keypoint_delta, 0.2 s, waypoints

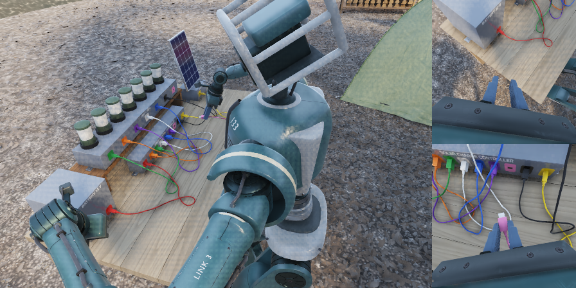R -80 702 1149, -37 93 -3, -8 0 100, 17. L -328 590 419, -7 88 46, 99 1 13, 25. Base. Camera 813, -3 61 79, 100 5 0

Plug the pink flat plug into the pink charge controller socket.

R453515496495500542508500508 L500500500 B500500500
